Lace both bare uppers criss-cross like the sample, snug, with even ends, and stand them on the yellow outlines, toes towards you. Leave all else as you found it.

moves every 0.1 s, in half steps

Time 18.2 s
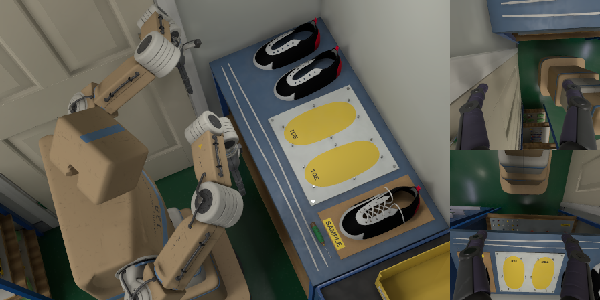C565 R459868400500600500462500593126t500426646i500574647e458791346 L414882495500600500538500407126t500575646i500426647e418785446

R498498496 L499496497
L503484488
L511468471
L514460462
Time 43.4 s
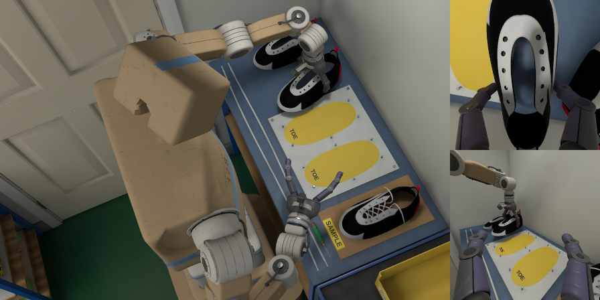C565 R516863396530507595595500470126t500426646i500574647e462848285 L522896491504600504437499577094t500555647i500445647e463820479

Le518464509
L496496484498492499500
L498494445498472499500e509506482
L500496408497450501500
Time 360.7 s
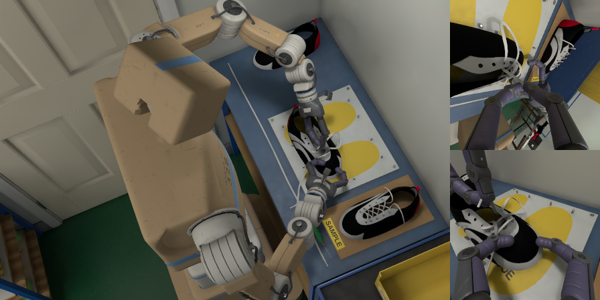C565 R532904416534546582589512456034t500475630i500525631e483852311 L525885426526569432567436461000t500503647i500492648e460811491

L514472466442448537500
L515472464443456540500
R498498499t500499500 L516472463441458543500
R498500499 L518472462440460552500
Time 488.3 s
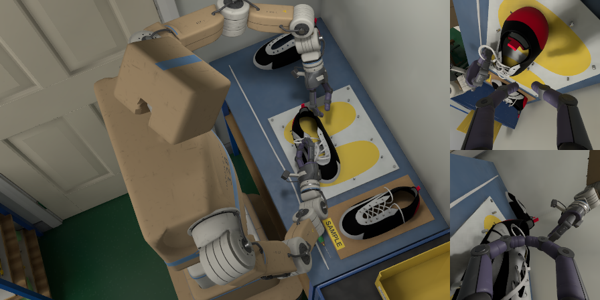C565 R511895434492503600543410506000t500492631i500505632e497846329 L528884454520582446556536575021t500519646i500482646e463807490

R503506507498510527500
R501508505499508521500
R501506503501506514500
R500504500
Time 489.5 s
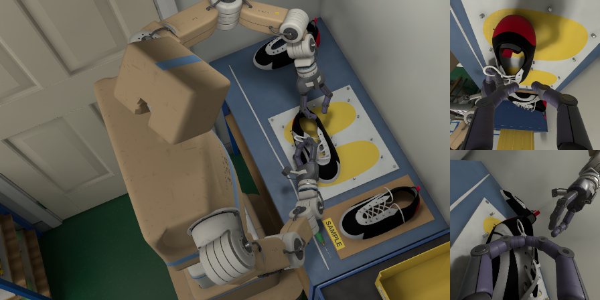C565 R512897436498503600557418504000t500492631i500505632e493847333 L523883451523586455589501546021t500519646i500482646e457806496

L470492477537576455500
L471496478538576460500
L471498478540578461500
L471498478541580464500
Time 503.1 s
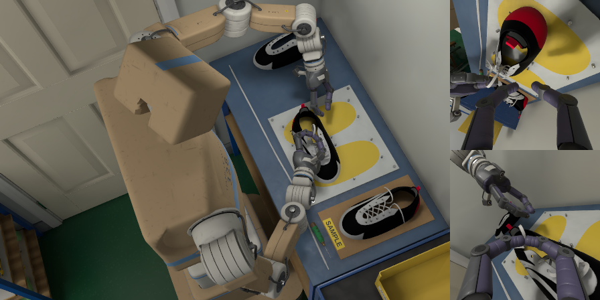C565 R519885435523522595574559468000t500492631i500505632e481853319 L528883455519582446557535574021t500519646i500482646e464806489

R509496501499516537500t500503498i500494496
R504496498500508516500
R499498497
hold
R498496499500500500500i500494497
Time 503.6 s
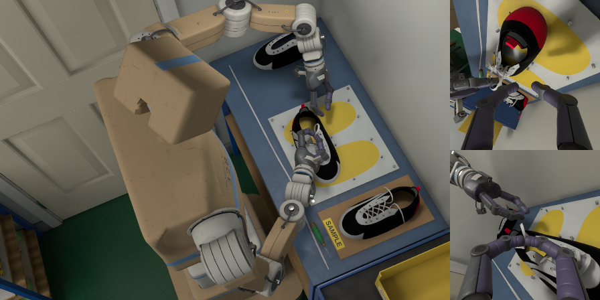C565 R520885435525525594565568465000t500492631i500505632e478853320 L528883455519582446557535574021t500519646i500482646e464806489

hold
Ri500495497
hold
hold
hold
R499498497
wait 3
R496498495499496483500t500505497i500492495
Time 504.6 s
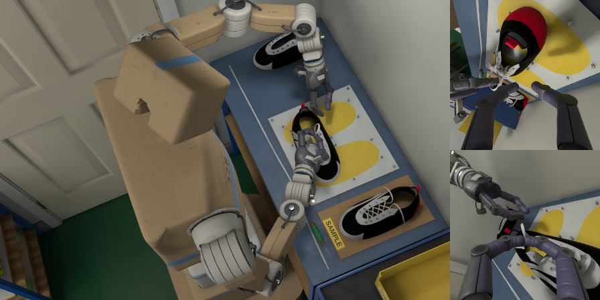C565 R520885436525525593565568465000t500492631i500505632e478853320 L528883455519582446557535574021t500519646i500482646e464806489

R493498493496492465500t500507496i500489493
R489498491494488449500
R487498490492486441500
R486498492492486436500
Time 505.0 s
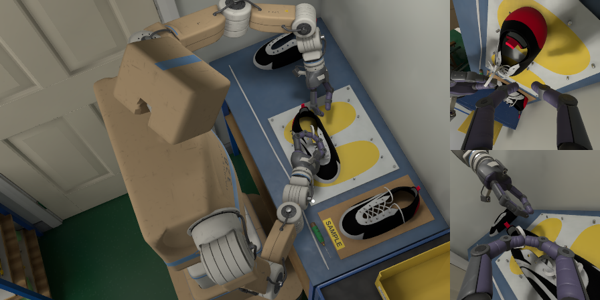C565 R518885434525522594585541468000t500493631i500505632e480853318 L528883455519582446557535574021t500519646i500482646e464806489

R486498492492488436500e519496488
R486498492493488439500
R487500490491488443500
R487500490491490443500
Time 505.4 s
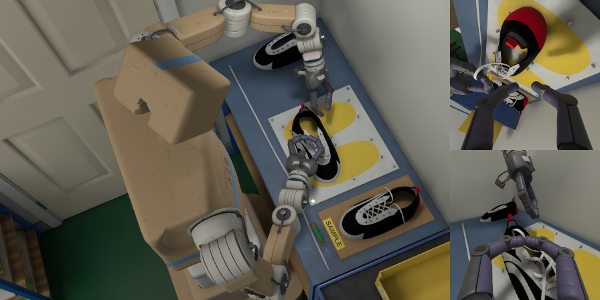C565 R515886433525518595597499475000t500493631i500505632e483853315 L528883455519582446557535574021t500519646i500482646e464806489

R488498493491490443500
R486500492489492444500
R486500492489492444500
R485502493488492443500
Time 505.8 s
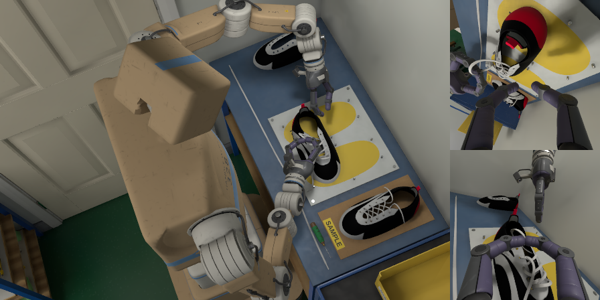C565 R513886432526515595590459482000t500493631i500505632e484852314 L528883455519582446557535574021t500519646i500482646e464806489

R485502493488492443500
R485502493488494443500
R485502493488494443500
R484504495486494442500
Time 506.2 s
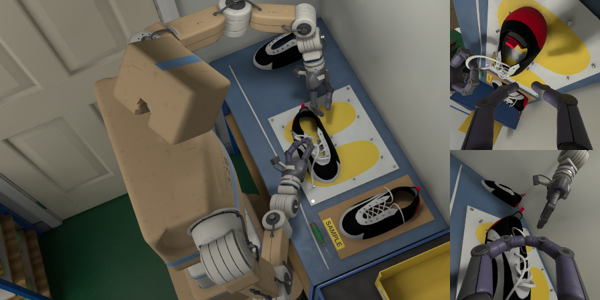C565 R511887431527514595570430491000t500493631i500505632e485852313 L528883455519582446557535574021t500519646i500482646e464806489

R485506498485494440500
R484508500486494435500e509498515
R484510500486494435500
R486510503489496449500
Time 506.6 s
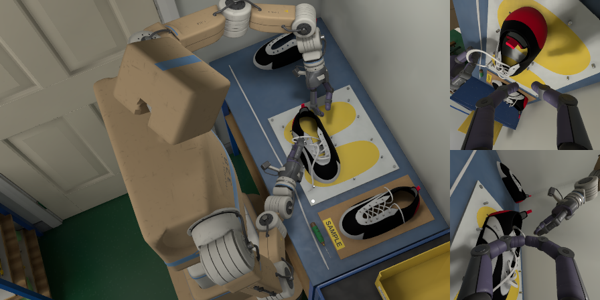C565 R507889431528512595527404504000t500493631i500505632e486852315 L528883455519582446557535574021t500519646i500482646e464806489

R488508509494498468500
R491506515495498485500
R492502521
R493500519500500500500
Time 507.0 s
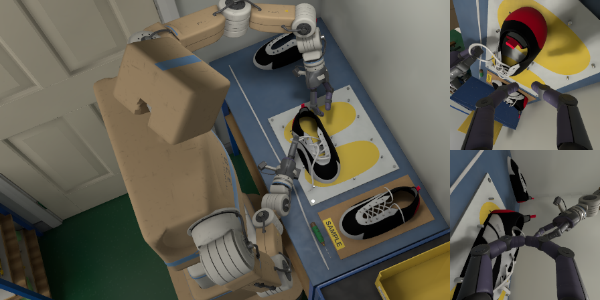C565 R506891434529512595513401509000t500493631i500505632e485852320 L528883455519582446557535574021t500519646i500482646e464806489

R496500514
hold
hold
hold
hold
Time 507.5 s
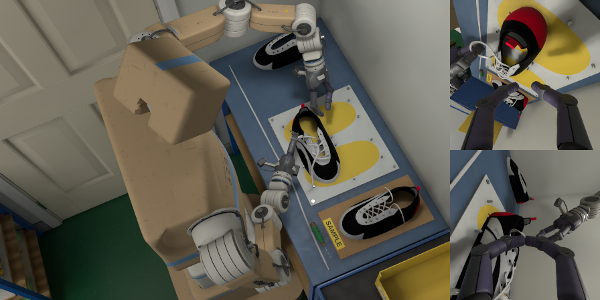C565 R505891436529512595513401508000t500493631i500505632e484852322 L528883455519582446557535574021t500519646i500482646e464806489

R498496499
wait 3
R500490493505486491500
R501484491508470484500
R508490491512462477500
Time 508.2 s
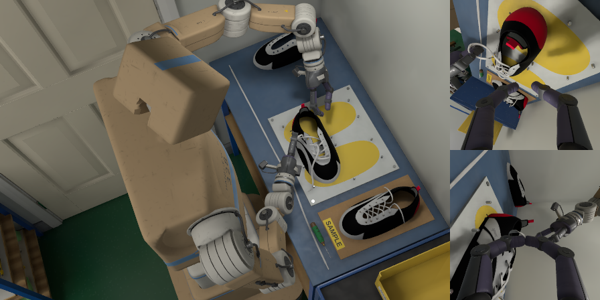C565 R505890436520508598507400507000t500493631i500505632e488851321 L528883455519582446557535574021t500519646i500482646e464806489

R510500495513462475500
R508502495511474481500
R502500497505488491500
R499498497502496497500
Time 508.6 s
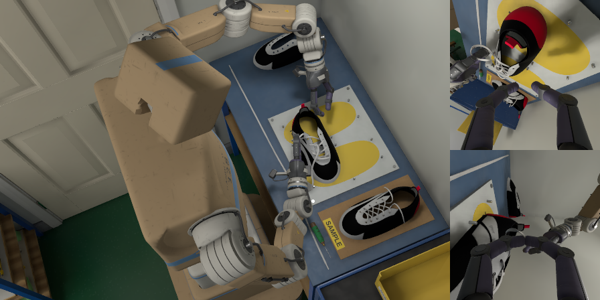C565 R506890435502500600494400500000t500493631i500505632e494848325 L528883455519582446557535574021t500519646i500482646e464806489

hold
hold
hold
R499502502
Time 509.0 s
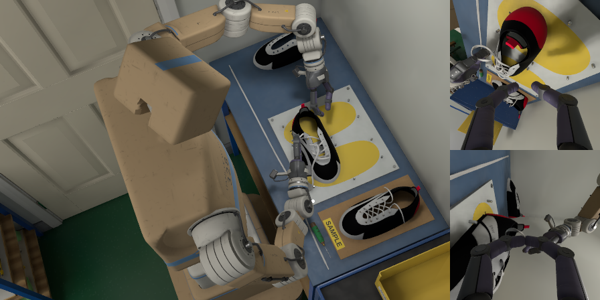C565 R507890435502500600493400500000t500493631i500505632e494848325 L528883455519582446557535574021t500519646i500482646e464806489

R498506503
hold
R498500499
R498498499
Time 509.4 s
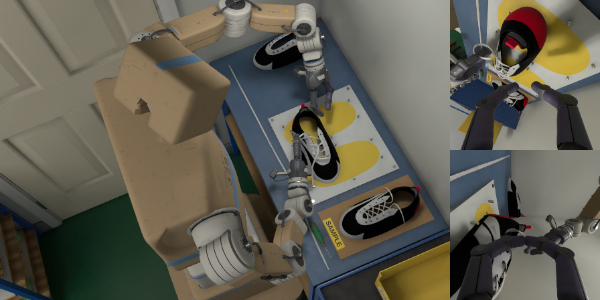C565 R506891436502499600493400500000t500493631i500505632e493848327 L528883455519582446557535574021t500519646i500482646e464806489

hold
hold
hold
L494496491508522491500
L492496483518546478500
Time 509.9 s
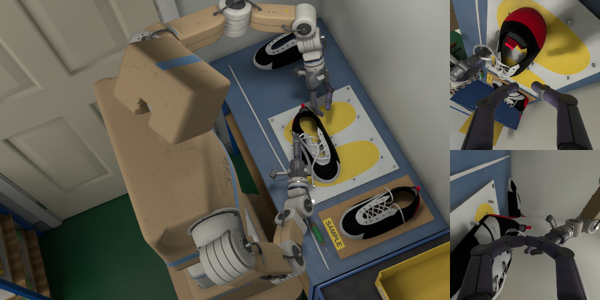C565 R506891436502500600493400500000t500493631i500505632e493848327 L528883454518583447562533571021t500519646i500482646e465806489

L490498478526566469500
L487498476528576466500
L487498476528582466500
L489500477526580469500
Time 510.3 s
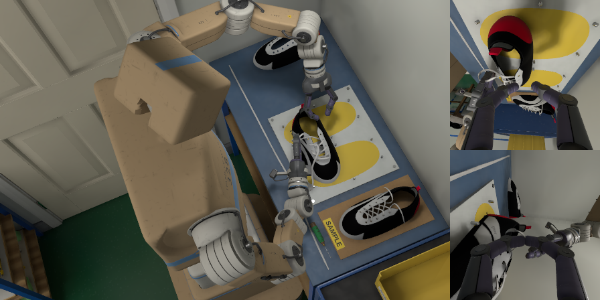C565 R506891436502500600493400500000t500493631i500505632e493848327 L526884450512588455594504534021t500519646i500482646e467802488

L489502477524578472500
L487502478522576476500
L490502478521576478500
L490504478520578479500
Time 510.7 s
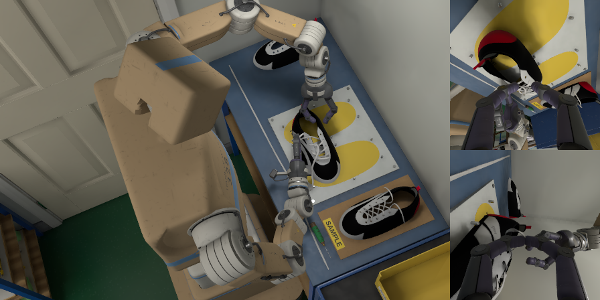C565 R506891436502500600493400500000t500493631i500505632e493848327 L524885446506593464596485478021t500519646i500482646e471797484

L489508477519586481500
L487510476518594483500
L488510474517594484500
L489510477514586485500
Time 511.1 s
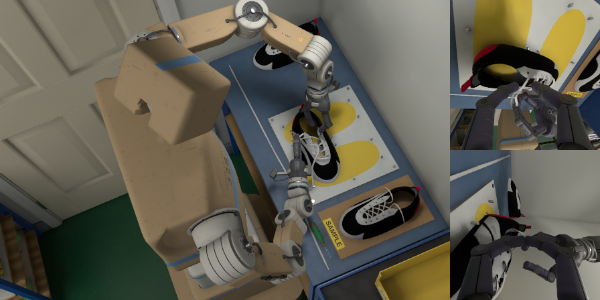C565 R506891436502499600493400500000t500493631i500505632e493848327 L522887443499596472568480429021t500519646i500482646e477793476

L492506483511562490500
L494502491505532496500
L495498497501512498500
hold
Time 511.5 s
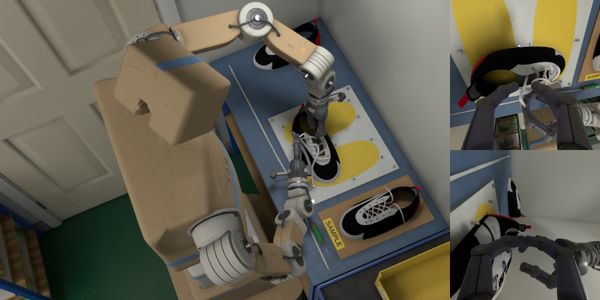C565 R506891436502499600493400500000t500493631i500505632e493848327 L521889440496598479535482408021t500519646i500482646e479792471

hold
hold
L498508496
L496520495
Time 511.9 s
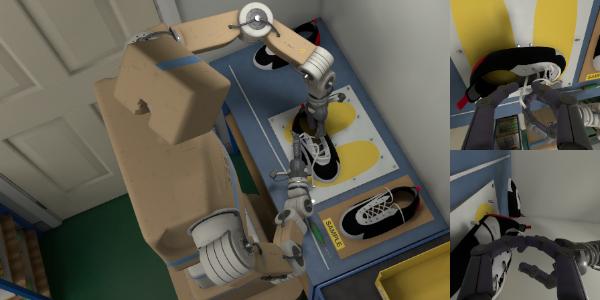C565 R506891436502499600493400500000t500493631i500505632e493848327 L520890440496598479535481408021t500519646i500482646e479792471

L496528495
L497528498
L495524501
L494516506
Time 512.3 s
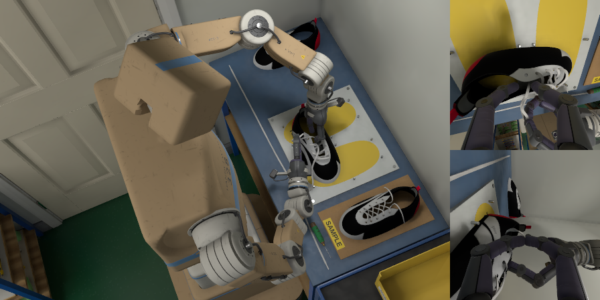C565 R507891436502499600493400500000t500493631i500505632e493848327 L520896440496598479535481408021t500519646i500482646e479796469

L491506511
L491498515
L492494514
L493494507
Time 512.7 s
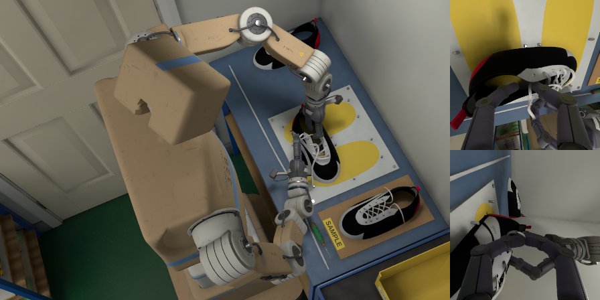C565 R506891436502500600493400500000t500493631i500505632e493848327 L519897443496598479535481408021t500519646i500482646e478797471

L496496502
hold
hold
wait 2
R501496494
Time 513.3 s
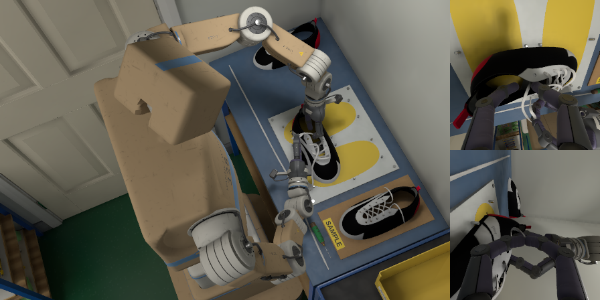C565 R506891436502499600493400500000t500493631i500505632e493848327 L519897443496598479535481408021t500519646i500482646e478796472

R502496489
R501496491
hold
hold
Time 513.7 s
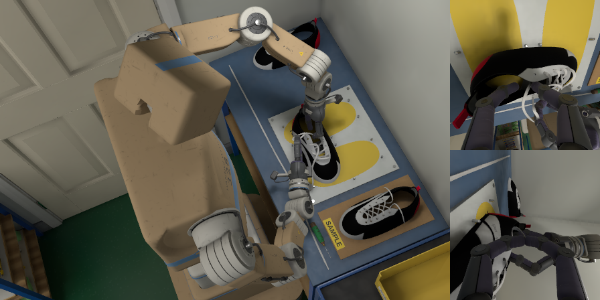C565 R507891435502499600493400500000t500493631i500505632e493848326 L519897443496598479535481408021t500519646i500482646e478796472

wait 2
R499498497
R500500496
R501504494
R502506497
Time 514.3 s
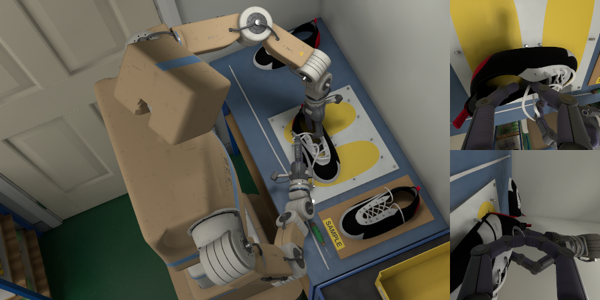C565 R507892434502500600493400500000t500493631i500505632e493848326 L519897443496598479535481408021t500519646i500482646e478796472

R503506499
R503506499
R501502498
hold
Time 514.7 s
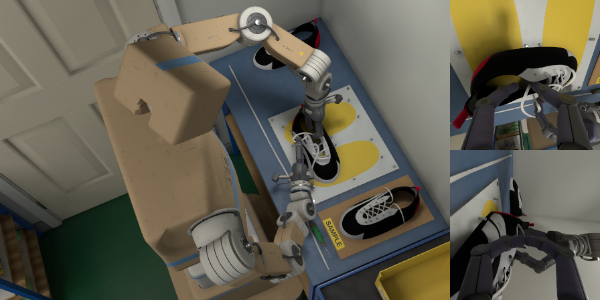C565 R508893434502499600493400500000t500493631i500505632e492848328 L519897443496598479535481408021t500519646i500482646e478796472

hold
R498498499
hold
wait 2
R497492498
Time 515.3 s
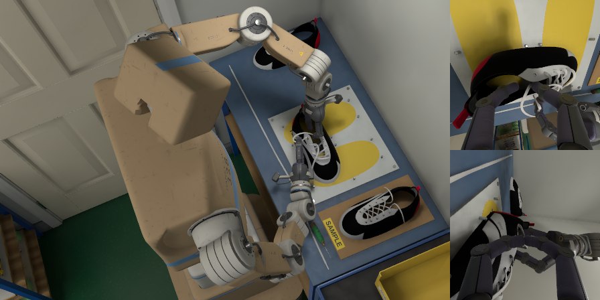C565 R508894434502499600493400500000t500493631i500505632e492848328 L519897443496598479535481408021t500519646i500482646e478796472

R492488498
R492486498
R490486496
R494490499
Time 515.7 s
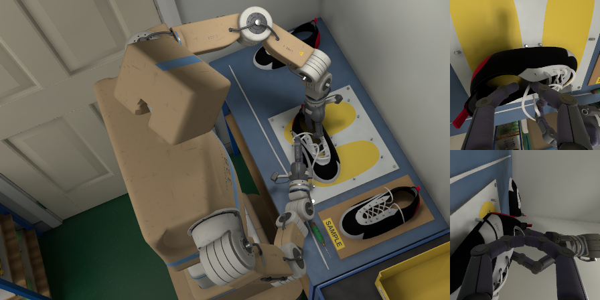C565 R507892434502500600493400500000t500493631i500505632e493848325 L519897443496598479535481408021t500519646i500482646e478796472

hold
hold
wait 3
R501496498
hold
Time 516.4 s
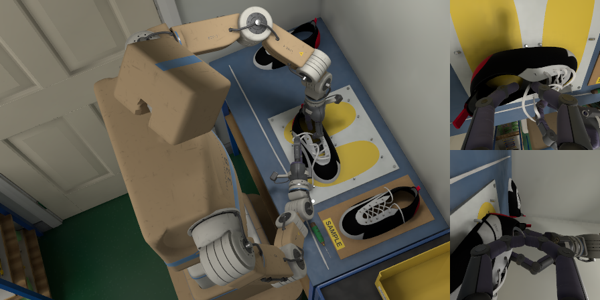C565 R507891434502499600493400500000t500493631i500505632e493848325 L519897443496598479535481408021t500519646i500482646e478796472

hold
R498498499
hold
R500500500
R502502501
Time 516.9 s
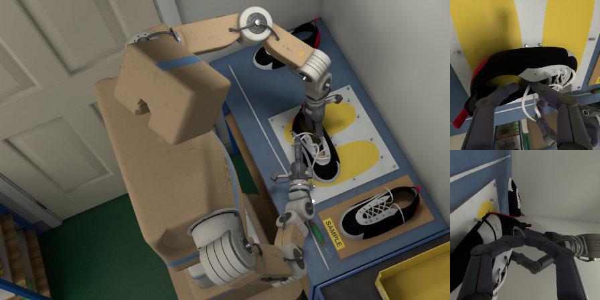C565 R507892434502499600493400500000t500493631i500505632e493848325 L519897443496598479535481408021t500519646i500482646e478796472

R502502501
R500500500
hold
hold
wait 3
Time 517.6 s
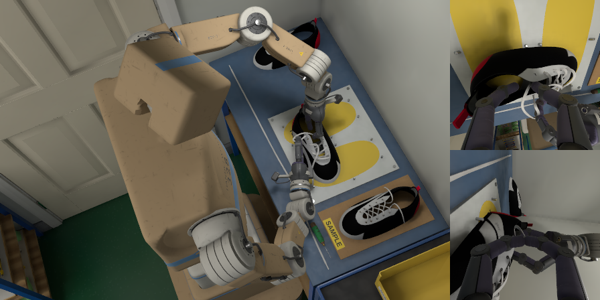C565 R508892434502499600493400500000t500493631i500505632e493848327 L519897443496598479535481408021t500519646i500482646e478796472

R499502497501510503500
R500506496500520507500
R498508496501526510500
R498506499500526512500
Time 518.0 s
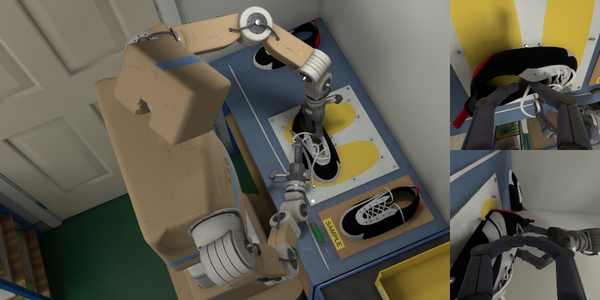C565 R508894434513499599497400500000t500493631i500505632e488850326 L519897443496598479535481408021t500519646i500482646e478796472

R499504502500526516500 L497494498
R500502504500524519500 L498492496
R502502504502522524500 L501482494
R502502504502520527500 L502474492499498502500
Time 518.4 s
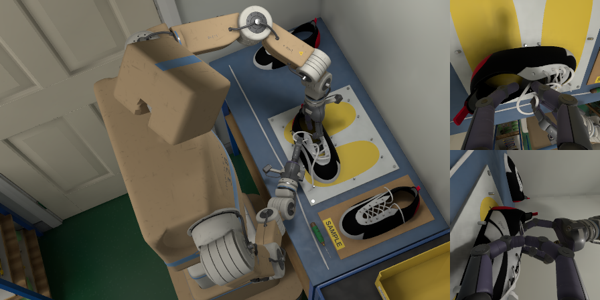C565 R509895435529502596511401499000t500493631i500505632e480852328 L519895442496598479535481408021t500519646i500482646e478796472

R502502501502514520500 L504466493493498507500
R500500500500506512500 L502462497487498511500
R501498498500502504500 L503468499487498511500
L500478500489500507500
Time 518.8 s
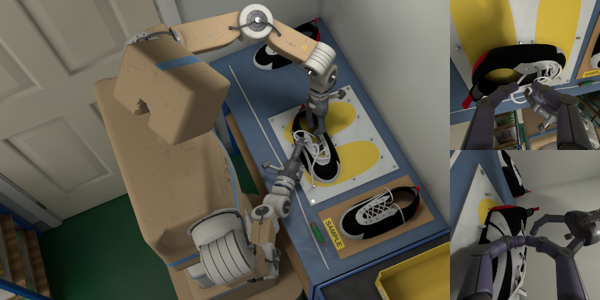C565 R510896435535505594521402497000t500493631i500505632e477852328 L520889442491596472538477410021t500519646i500482646e479793471

hold
hold
hold
hold
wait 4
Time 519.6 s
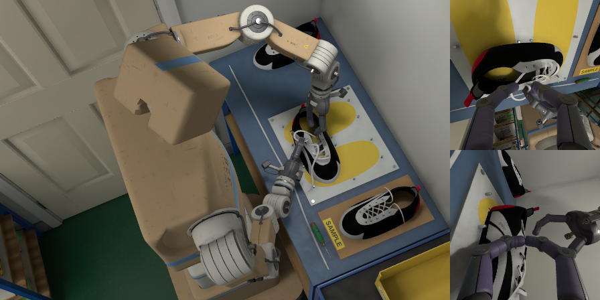C565 R510896435535505594521402497000t500493631i500505632e477852328 L520888442489595470538476411021t500519646i500482646e479793470

R494498499498500487500
R491500499496500476500
R488500500494500471500
R490498501495500474500
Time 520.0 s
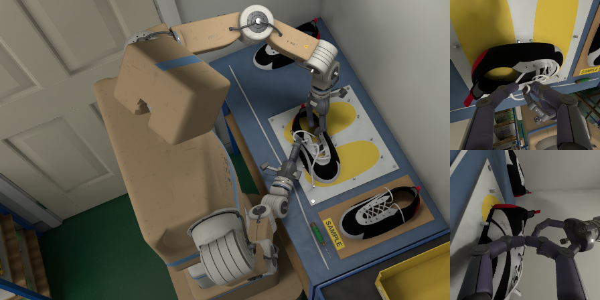C565 R508896435536502593505400500000t500493631i500505632e476852330 L520888442489595470538476411021t500519646i500482646e479793470

R493498500496500484500
R496498500500500493500 L498498499
hold
R498496499
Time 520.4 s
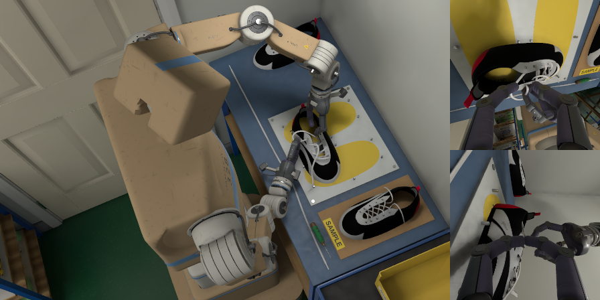C565 R508896435536501593500400501000t500493631i500505632e475852332 L520888442489595470538476411021t500519646i500482646e479793470

hold
hold
R500500500500504512500
R502502501501508522500
R502502504503508525500
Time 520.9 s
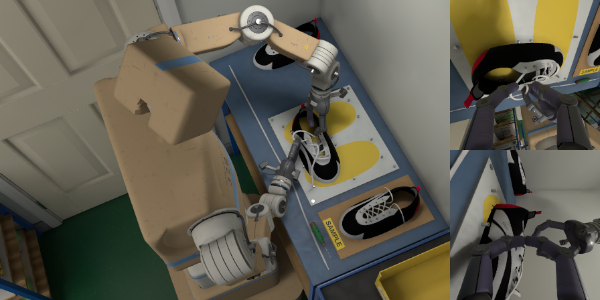C565 R508897436538504592508400501000t500493631i500505632e474852332 L520888442489595470538476411021t500519646i500482646e479793470

R503502502503508523500
R502500501
R498498499500502504500
hold
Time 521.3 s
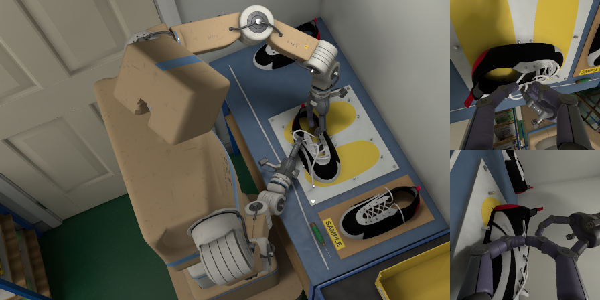C565 R509898436541507591518402499000t500493631i500505632e473852332 L520888442489595470538476411021t500519646i500482646e479793470

hold
hold
R503496499504500516500
R507494500508498533500e519500488
R510494499510498541500
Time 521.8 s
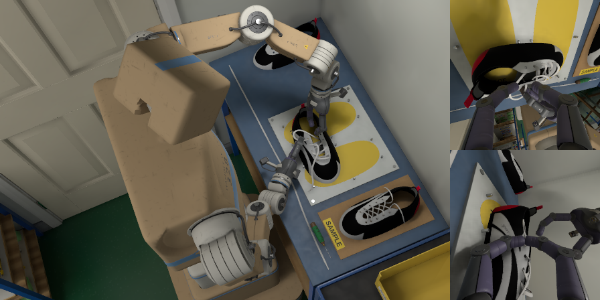C565 R509897436540509591529404497000t500493631i500505632e475852330 L520888442489595470538476411021t500519646i500482646e479793470

R509494501509498538500
R505496499505500526500
R501496498502500513500
hold
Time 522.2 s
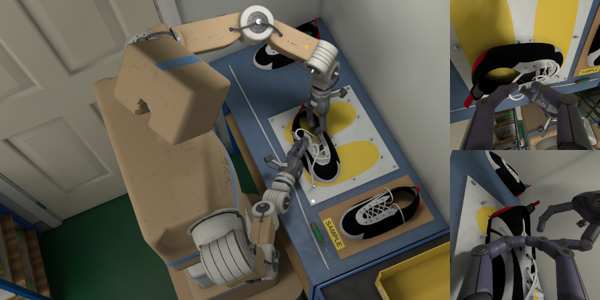C565 R511897436537512592547412493000t500493631i500505632e476853328 L520888442489595470538476411021t500519646i500482646e479793470

hold
hold
R501494498499504502500
R502490497497508505500
R504490498495512511500
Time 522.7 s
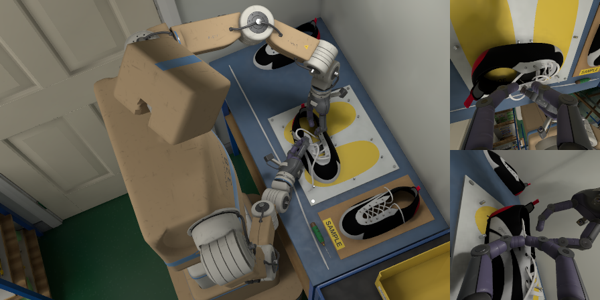C565 R511897436539514591549413492000t500493631i500505632e476853327 L520888442489595470538476411021t500519646i500482646e479793470

R507494497495514516500
R507496500496514518500
R506498501497512520500
R502498501499506513500
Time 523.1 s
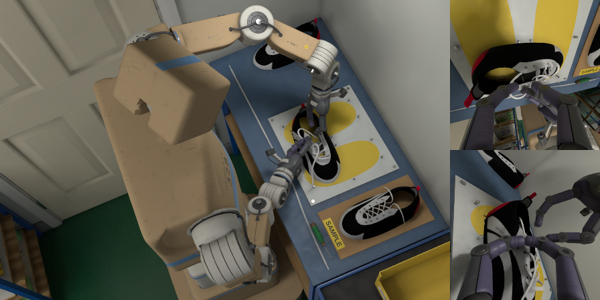C565 R513896436545522587558419490000t500493631i500505632e473853327 L520888442489595470538476411021t500519646i500482646e479793470

hold
hold
hold
hold
R496494500499502502500
